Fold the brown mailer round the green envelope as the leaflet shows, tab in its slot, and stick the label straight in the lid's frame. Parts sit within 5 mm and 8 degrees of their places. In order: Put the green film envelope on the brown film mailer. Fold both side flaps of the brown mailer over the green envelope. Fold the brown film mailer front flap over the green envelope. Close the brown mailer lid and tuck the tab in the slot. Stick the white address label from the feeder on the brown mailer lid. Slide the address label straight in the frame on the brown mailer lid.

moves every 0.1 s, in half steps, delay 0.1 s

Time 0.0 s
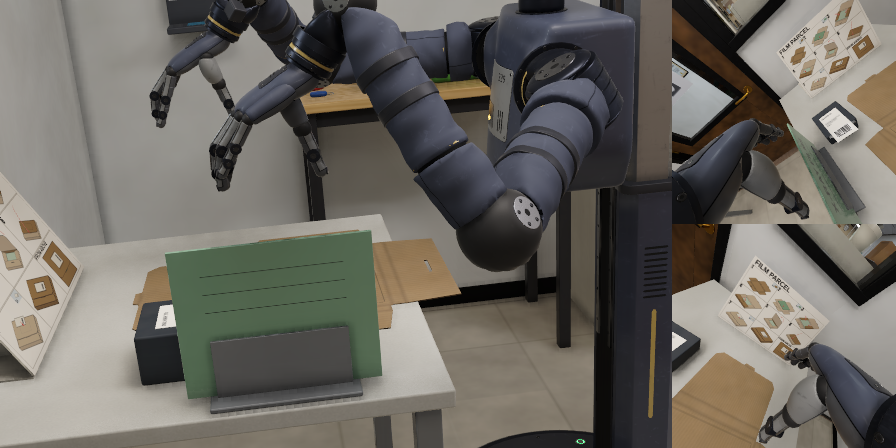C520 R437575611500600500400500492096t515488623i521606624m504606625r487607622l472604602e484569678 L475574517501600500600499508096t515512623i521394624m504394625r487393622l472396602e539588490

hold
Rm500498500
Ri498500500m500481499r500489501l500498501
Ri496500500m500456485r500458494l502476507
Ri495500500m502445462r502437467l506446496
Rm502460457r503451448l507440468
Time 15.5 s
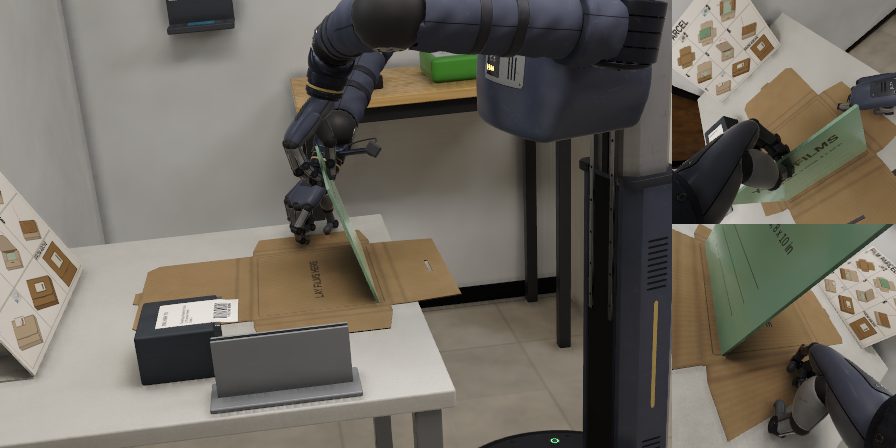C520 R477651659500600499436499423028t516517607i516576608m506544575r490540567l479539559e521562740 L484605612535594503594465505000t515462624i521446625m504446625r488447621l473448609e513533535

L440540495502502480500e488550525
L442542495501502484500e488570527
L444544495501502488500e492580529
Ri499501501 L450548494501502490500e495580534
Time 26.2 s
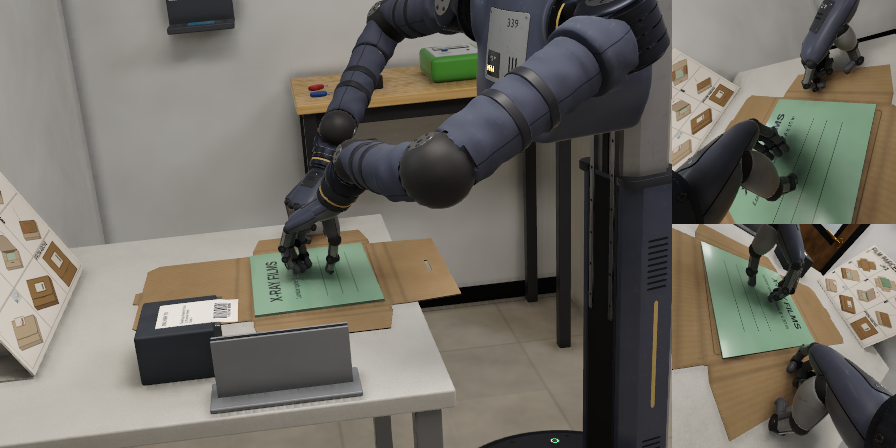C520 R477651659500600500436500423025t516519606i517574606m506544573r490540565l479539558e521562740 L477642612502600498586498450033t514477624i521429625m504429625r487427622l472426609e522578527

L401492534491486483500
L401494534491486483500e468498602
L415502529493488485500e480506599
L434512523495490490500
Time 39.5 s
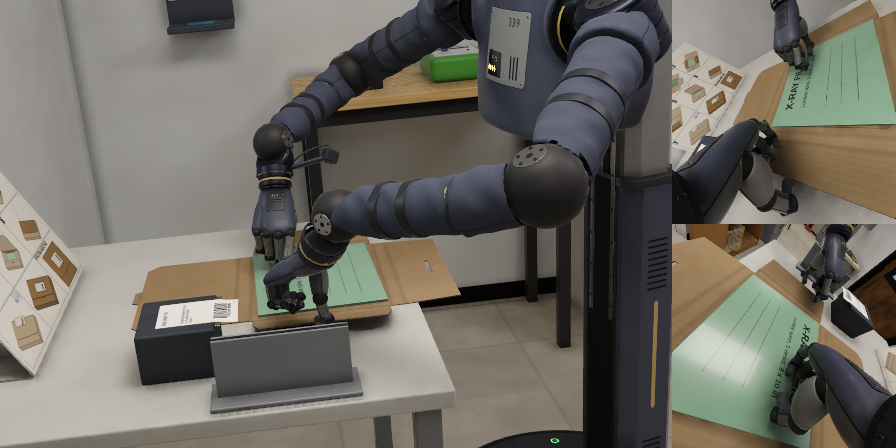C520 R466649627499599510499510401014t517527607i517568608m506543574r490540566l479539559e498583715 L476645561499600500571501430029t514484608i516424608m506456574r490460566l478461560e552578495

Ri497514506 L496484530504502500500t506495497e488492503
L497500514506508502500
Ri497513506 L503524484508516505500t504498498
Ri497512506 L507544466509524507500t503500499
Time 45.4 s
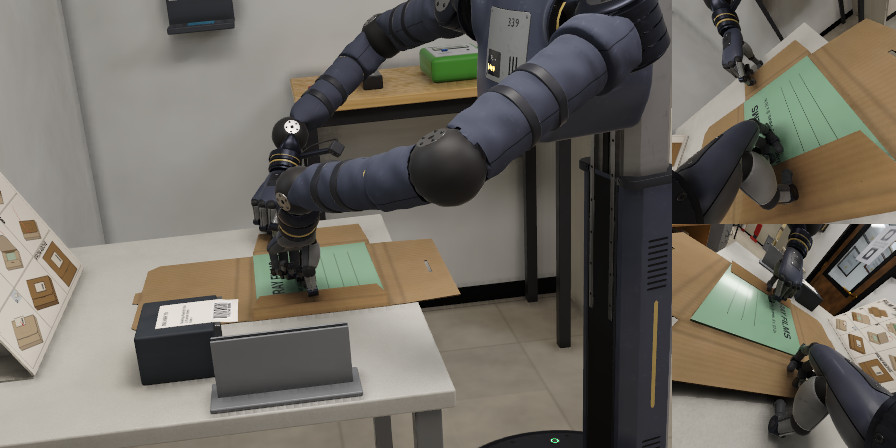C520 R462650658496599484476484404028t516517607i516577607m506543574r490540566l479539559e517568737 L475650594502599489527489404015t517475607i517433607m506457574r490460566l479461559e527577518

R505478462504476498500
R506466456510474499500 Li498490505
R506458454508478499500 Lt500501500
R504458452502486498500 Lt501500500
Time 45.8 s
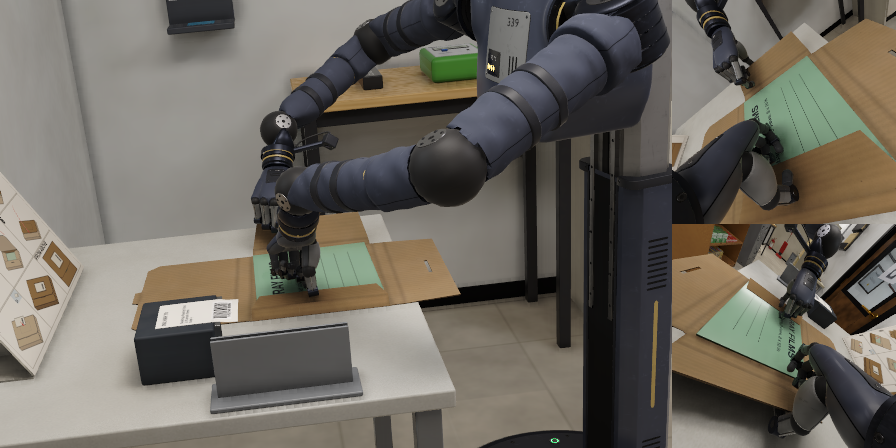C520 R463643648499599488496488401029t516517607i516577607m506543574r490540566l479539559e511571733 L475650594502599490526490404016t517476607i517433608m506457574r490460566l479461559e528577518

R504468448500494500500
R505480444500498500500 Lt500499499
R505492444502500500500t500505499i500495499m500500499r500500499l500500499
R504506450504500498500t501510498i502491498m500500497r500500497l500500497 Lt500499499
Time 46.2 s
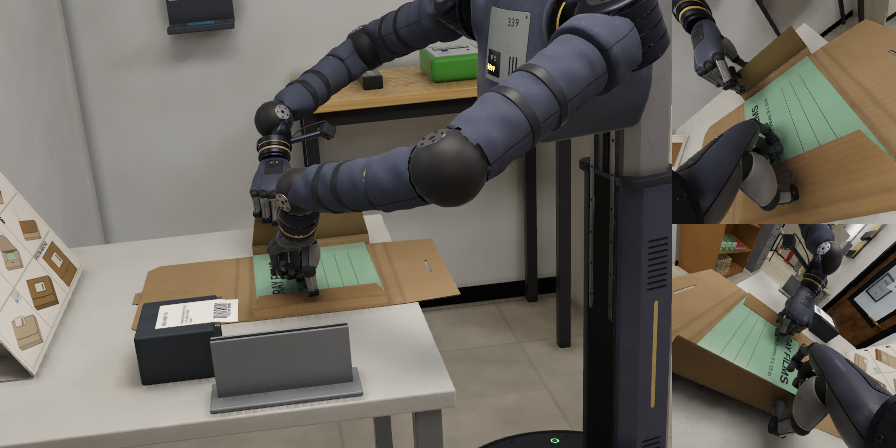C520 R465638638500599488499488401029t516516607i516577607m506543574r490540566l479539559e508573730 L475650594502599490526490404015t517475606i517433608m506457574r490460566l479461559e528578517

R502520456508500499500t501515497i502487496 Lt500499499
R501532464512500501500t501508498i501494498m500500497r500500497l501500497
R500538472516500501500t501504499i500498500m500500497r500500497l501501498
R500540480518500499500t501501500i500501502m500500497l500501498 L502518496498500498500
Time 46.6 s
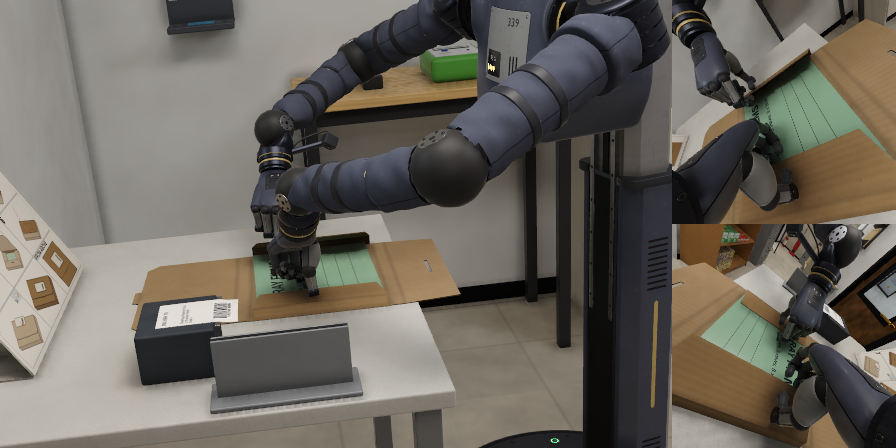C520 R466643630500600496499496400012t516527604i518565604m506543570r490540562l479539556e503578723 L475650594502599490527490404014t517474605i517433608m506457574r490460566l479461559e528578517

R499540488518500499500t501503500i500498501m500501498r500501498 L502514496502500498500
R501534492518500499500t501505500i501495500m500501498 L502508496t500497501i499500502
R500516498520500500500t501507499i501494499 L502506494490500497500t500499501i500502499m500500499
R500502502520500500500t501507499i501494499r499501499l500500499 L502504494480500494500t500497500i501506497m500500497r500499498l500500498
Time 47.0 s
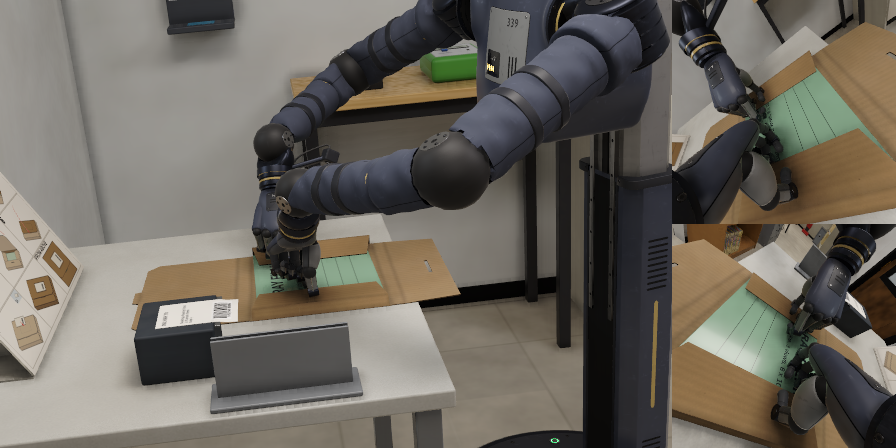C520 R466650628500599512499512401006t518532604i519561605m506544567r490541560l479540554e498582715 L476649593503599489526489404013t517472605i517432608m506457574r490460566l479461559e528577517

R500500506516500499500t501507499i501495499 L503504492482500495500t501495499i502509496r500500497l500500497
R499500510512500501500t501506499i501495499 L503504488486500497500t501495499i501507498m500500497r500500497l501500497
R501502514510500501500t500506499i500495499m500500499r500501499 L505502484490500497500t501495499i501505499m500500497r500500497l501500497
R502502520508500499500t499493504i498506504m500500506r500499504l500499504 L507502483492500497500t500497500m500500497r500500497
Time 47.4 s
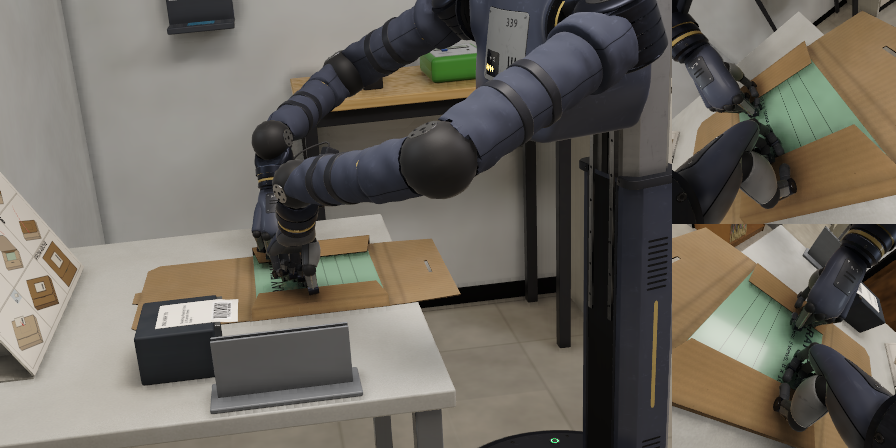C520 R466649630500598522499522402000t519541602i520555604m506544566r490542559l478540554e496582713 L476649591505598479526478406003t518466604i518439605m506457570r491460562l480461556e525575519

R500502522508500499500i498508505m500501505 L506502476492500497500t500501501i500501501m500500497r500500497l500500498
R498502522506500500500i498509505m500501504 L504504472494500498500m500500497r499499498l500499499
R496506524t500498501m500500502r500500502l501500502 L505504468m500499499
R496508522i499504503r500500502l501500502 L502506470l500499500
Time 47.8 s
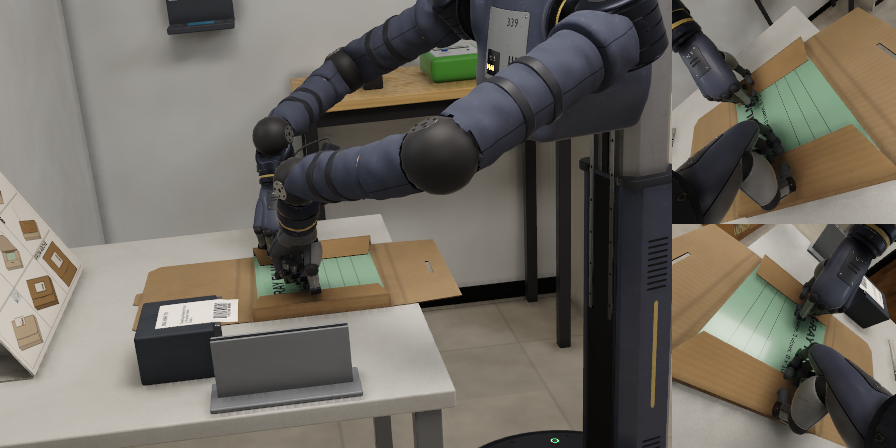C520 R466648633500597525499525403007t517532607i518563607m506545571r490541563l478539557e496581714 L477649588506597476526475407005t518467604i518437607m506457567r490460560l479460554e525574518

Ri499503503m500499503r500500503 L501506482m500500501r500499501
Rt500503499i500498500m500499501r500500501
Rt501505497i501495498m500500498r500500498l500500498
Rt501508496i501491497m500500497r500500497l501500497
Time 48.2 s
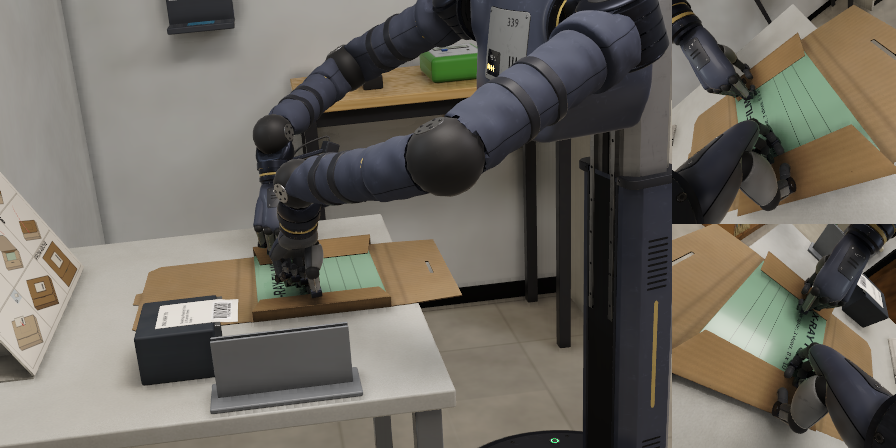C520 R466648635500597525499525403004t518535606i518564606m506543573r490541565l478539559e497580716 L478649585506597476526475407005t518467605i518437607m506456567r490459560l479460554e527573516

R497508508t501508496i502491497m500500497r500500497 Lt500499500i501504499l500500501
R500504498i501494499m500500497r500500497l501501498 L500506496
R504500480496500500500t499492503i499505504m500500503r500500502l500500502e493500491 L502506502
R505498466492500499500i498508505m500500502r500500504l500499503 L503506508i500504500
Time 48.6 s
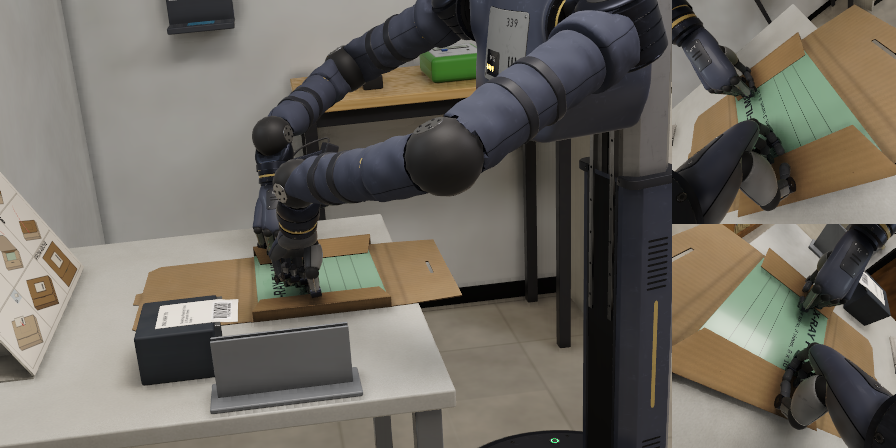C520 R466649634500597525499525403000t519542602i520555604m506544570r490540562l479540556e497580716 L477649585506597476526475407004t518467604i518439606m506456567r490459561l478460555e527573516

R503500466494500500500i498508505m500500502 L503506514502500500500t500499501
R500506476i499505503m500500502 L503506516t500498501r500500499l500500499
Rt500499501i499502501 L503504512t500498500i500502499m500500499
R500506502502500500500 Lt500498500i500502499r500500498e496496504
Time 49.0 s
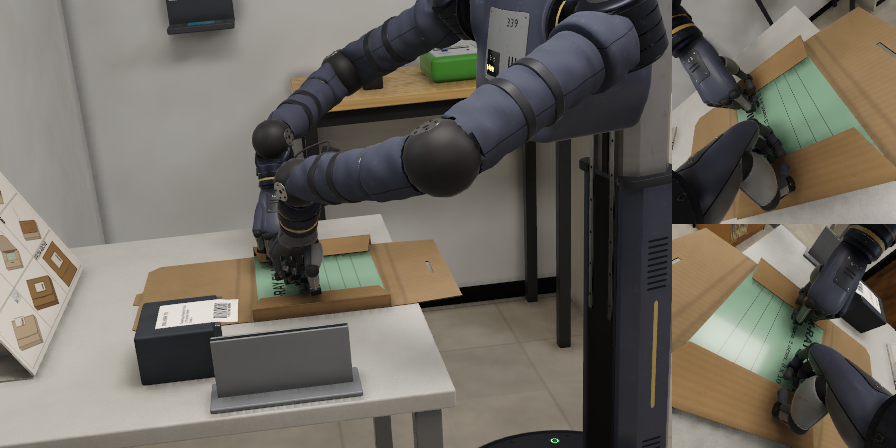C520 R466649628501598521499521402005t517532606i518562608m506543574r490540566l479539559e495582712 L477649588506597477526476407001t517465605i518441607m506456567r490459560l478460554e526574518

R501506512504500500500 L502506502t500499501r500500499
R500506520506500500500t500499501 L502504496t500500501i500501500m500500501r500500501
R500506528506500500500 L503504486498502498500t500501501m500500502l501500501
R500506530506500498500i500500501 L504504478496500498500t500502502i500501500m500500503r500500502l501500502
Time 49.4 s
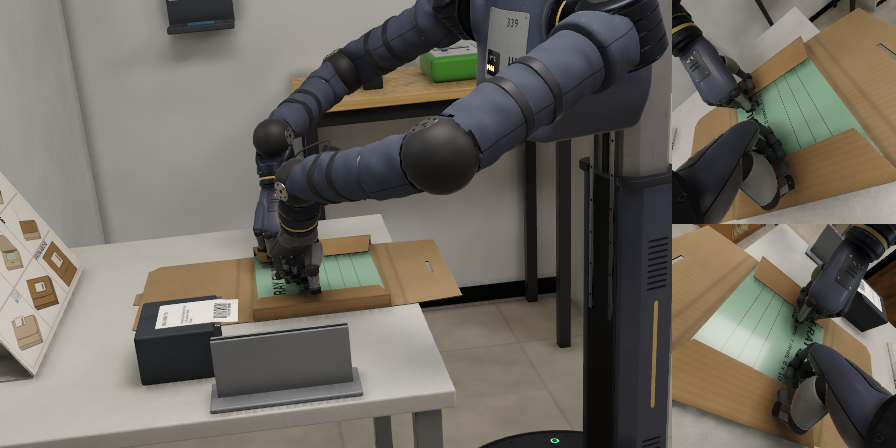C520 R466649630500597523499523403006t517533606i518563608m506543574r490540566l479539559e495581713 L477649588506597477526476406000t517464604i518441607m506456567r490459560l478460554e526573518

R498508526 L504504470i500501500m500500503r500501502l501501502
R498508522i500498501 L504506470498500500500i500501500r500501502l500501502
R499508518 L502506480m500500502r500500502
Ri500497500 Lt500502500i500500499m500500502r500500502l500500502
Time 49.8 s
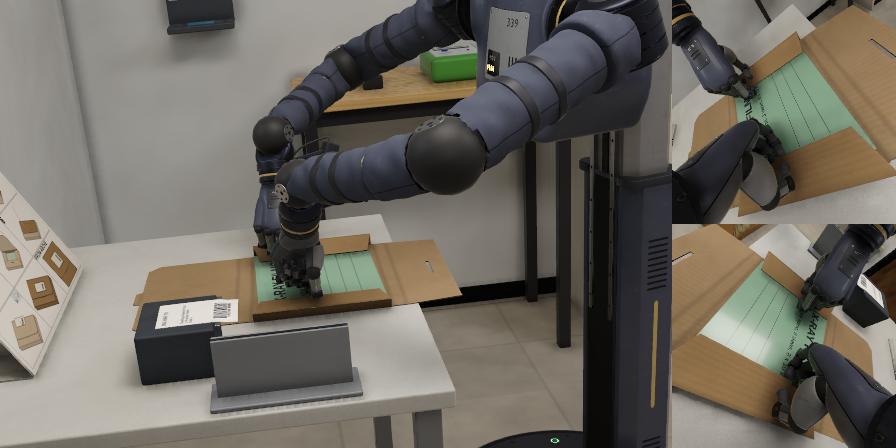C520 R466648634500597525499525403007t517532607i517564609m506543574r490540566l479539559e496580715 L478649584506597476526475407003t517466606i518438608m506457570r490460562l479461557e527573515

Rt500501500 Lt500502500m500500502r500500502
Ri500496500 Lm500500502r500500502l500500502
Ri500496500 Li500501500m500500502r500500502
Lm500500502
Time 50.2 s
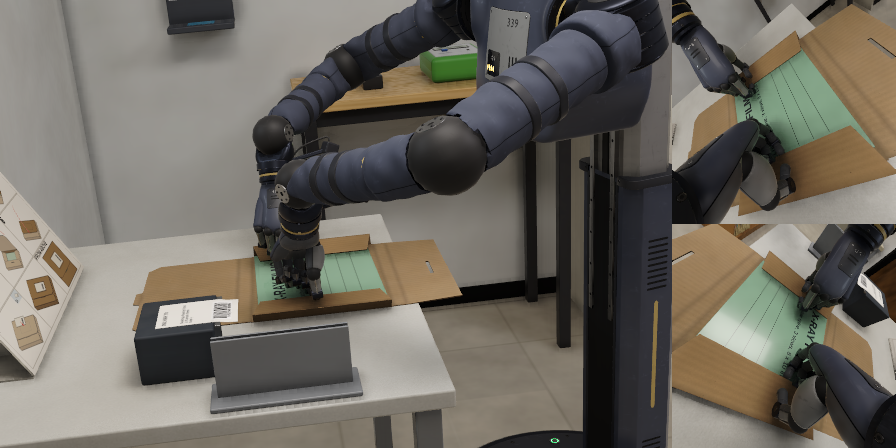C520 R466648634500597525499525403006t517532607i518563609m506543574r490540566l479539559e496579716 L478649584506597476526475407005t517467606i518437607m506457573r490459565l478461559e527573515

R498500500500500500500i500496499 L498500500500500500500i500502500
hold
Li500502500
R500502502
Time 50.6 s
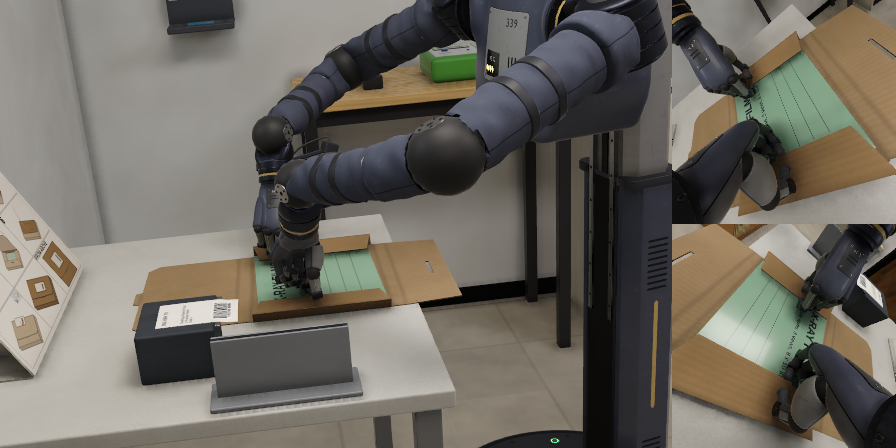C520 R466648634500597525499525403005t517533607i518561608m506543574r490540566l479539559e496579716 L478649584506597476526475407006t517468606i518437608m506457574r490459566l478461559e527573515

L500502498i500503500
Ri500498499
R502504506502500500500t500499500 L502504494
R503506508t500499499 L505506490498500498500
R501506508502500500500
Ri500497499 L503506492
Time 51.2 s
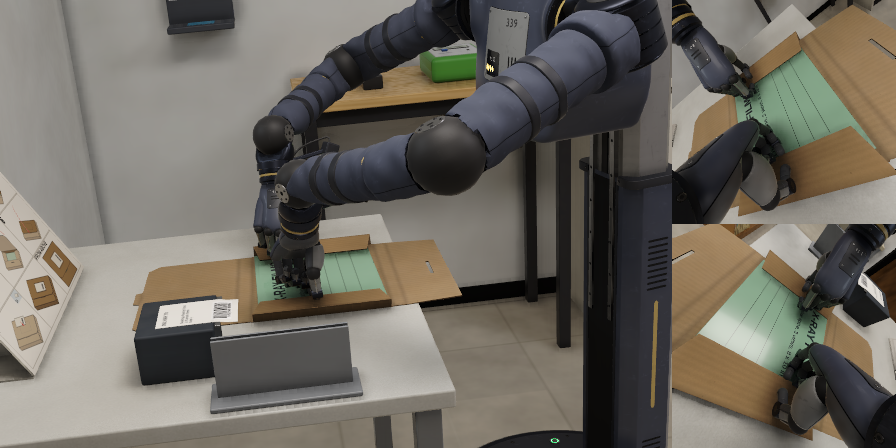C520 R466648635500597525499525403006t517532606i518562608m506543574r490540566l479539559e497579716 L478649584507597475526475407006t517468606i518437608m506457574r490459566l478461559e527573515

Rt500500501
Rt500500501 Li501504499
R502506504504500498500 L502506494500500500500
R502502496512500499500 L502500502506500502500
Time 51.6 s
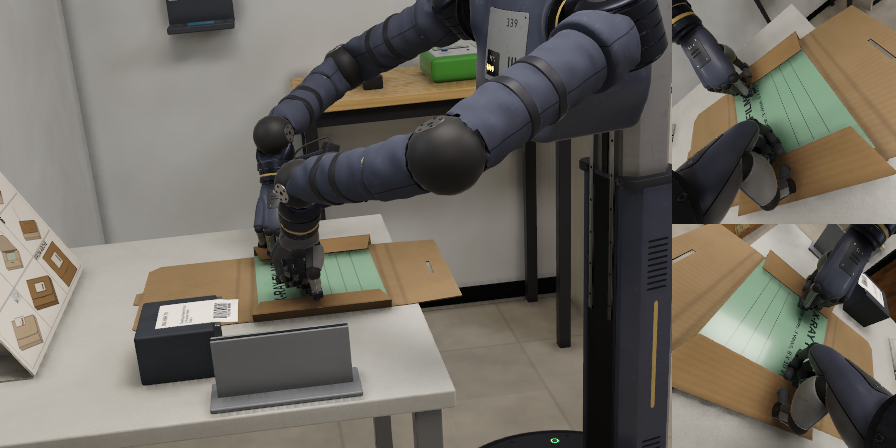C520 R466648635500597526499526403006t517532607i518562608m506543574r490540566l479539559e496579716 L478649584506597476526475407006t517468606i518437608m506457574r490459566l478461559e527573515

R503502488518500499500 L501490512514500503500
R503516492516500499500 L503468518522498506500i500503499
R502530500510500499500i500501500 L507452517526496506500t500504501i499498499
R504532504t500501500i499503501 L519460510524486502500t500506500i499493500
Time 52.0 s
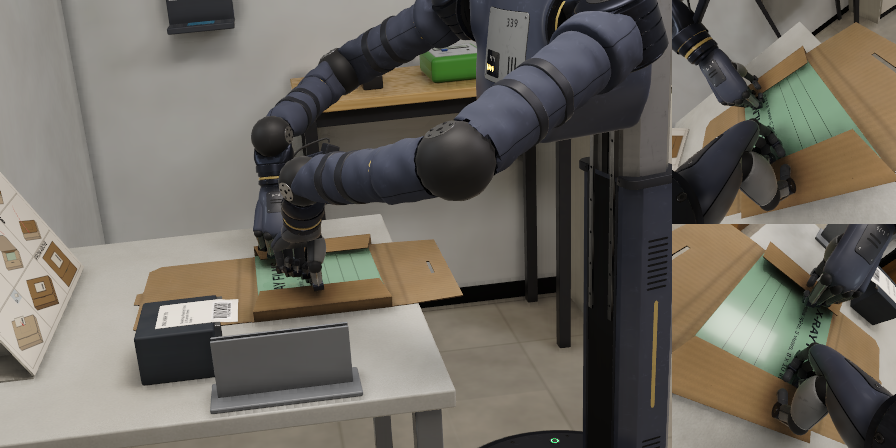C520 R466648633500594534499534406004t517531606i519557606m506543574r490540566l479539559e494581711 L479644587503599487527487405004t517468606i518441607m506457574r490459566l478461559e530574512

R503532506i499505501 L532478503520476498500t500505500
Ri499505502 L538490497516470495500t500502500
Ri499506502 L543494495515468493500i500498500
Ri498507502 L545494496515466491500e545504464
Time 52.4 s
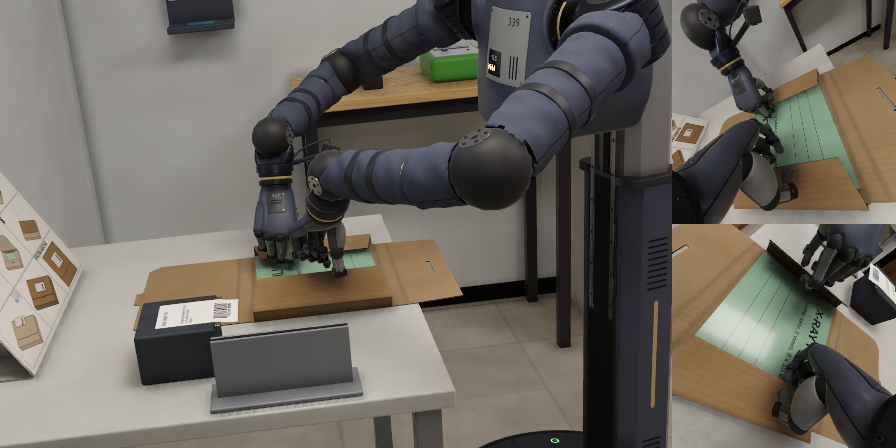C520 R466649633500594533498533406003t517533605i519556606m506543574r490540566l479539559e494581711 L488639588506600504548501412013t517473607i518434608m506457574r490459566l478461559e541575501

Rt500500502i498508503 L545494496517466493500
Ri498509503 L545494496517468493500
Ri498510503 L545494496515468493500
Ri498510504 L543496495515466493500
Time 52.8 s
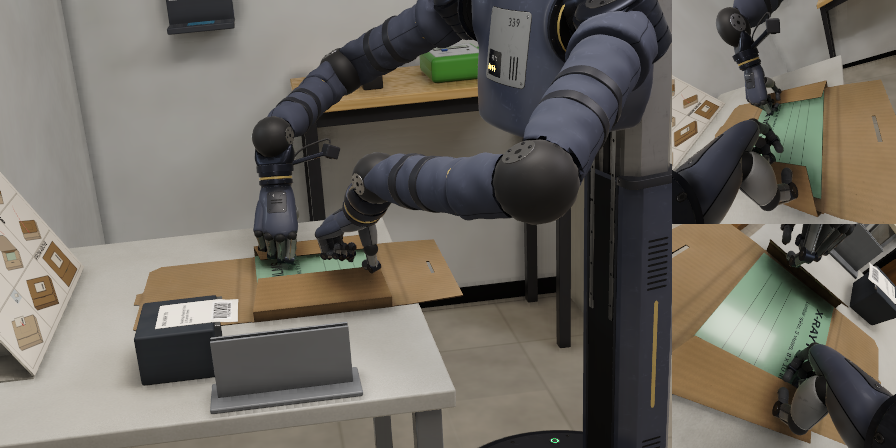C520 R466649633500594533498533406002t517533605i519557606m506543574r490540566l479539559e494581711 L499637588507598517569508428013t517473607i518433607m506457574r490459566l478461559e553578494

Ri498511504 L543496495515466491500
Rt501499503i498512505 L545496496515468491500
Rt501498503 L545496496515468493500
Ri497513505 L548500498515470493500
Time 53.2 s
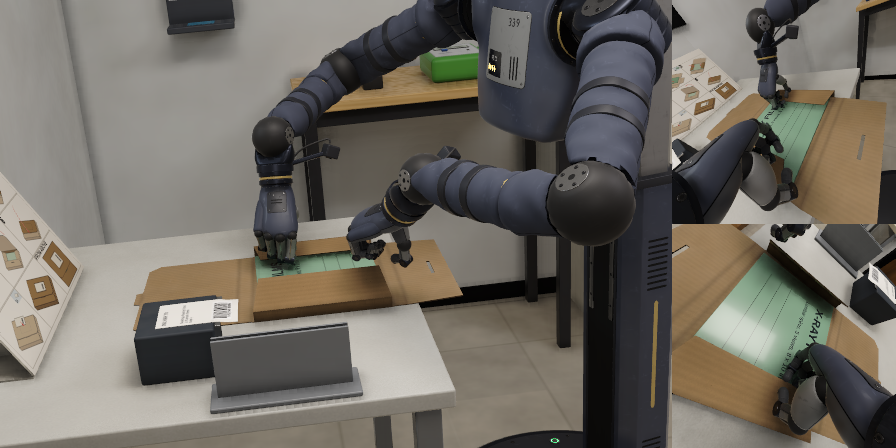C520 R466649633500594533498533406002t517534606i519557606m506543574r490540566l479539559e494581711 L510635587506595530585511448013t517473607i518433607m506457574r490459566l478461559e568585491

Ri497514505 L554510498512474495500
Ri497515505 L566524501508482497500
Rt500497503 L576538506504492496500
Rt501497503i497516505 L582548509
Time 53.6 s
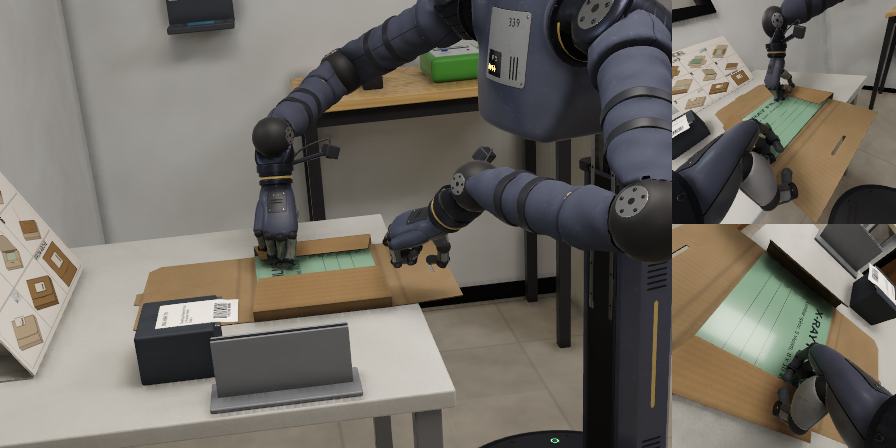C520 R466649633500594533498533406002t517534606i519557606m506543574r490540566l479539559e494581711 L526640588504593537592511462013t517473607i518433607m506457574r490459566l478461559e585590490

Ri497517505 L580550509500500500500e568510506
Rt501496503i497518505 L548532504
Rt501496504 L512510501
Ri497519506 L496502498500500498500
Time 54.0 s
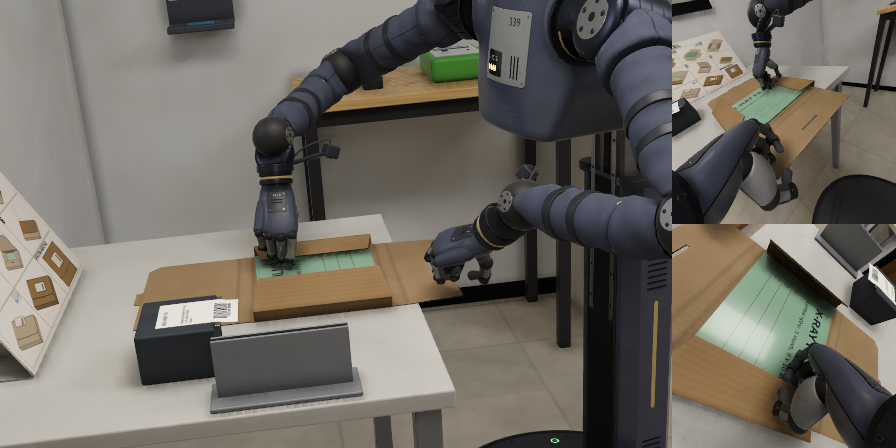C520 R466649633500594533498533406002t517534606i519558606m506543574r490540566l479539559e494581711 L537646589504593537592512462013t517473607i518433607m506457574r490459566l478461559e594592491

hold
Rt501495504i497520506
Ri497521506
L492502499
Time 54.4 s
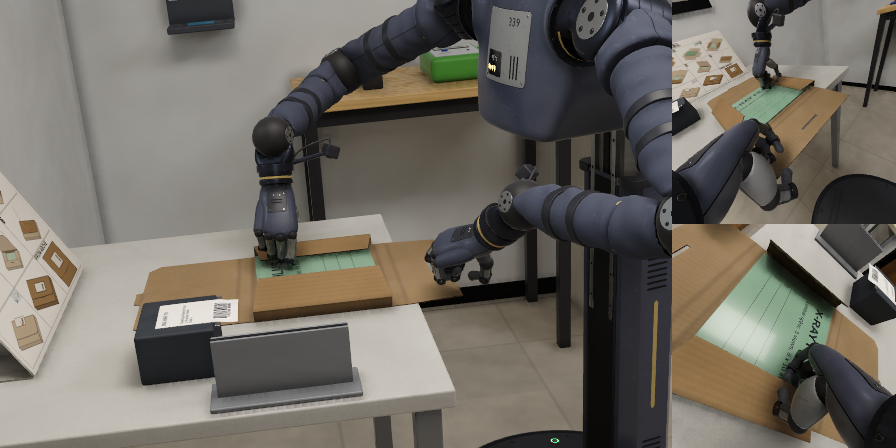C520 R466649633500594533498533406002t517534606i518558607m506543574r490540566l479539559e494581711 L537646589504593537592511462013t517473607i518433607m506457574r490459566l478461559e594591491

Rt501494503i496522505
L494500498
Ri496523506
L494502498
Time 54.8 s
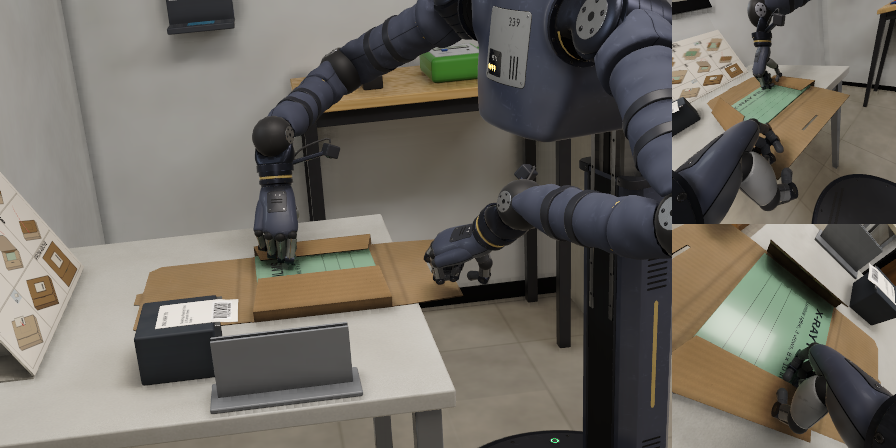C520 R466649633500595533498533405005t518531607i518559607m506543574r490540566l479539559e494581712 L537646589504593537592511462013t517473607i518433607m506457574r490459566l478461559e594591491

Ri496523506
Rt500496502 L496512500
Ri496524506 L496530500
Rt500497502 L492532499
Ri496524506 L486518497
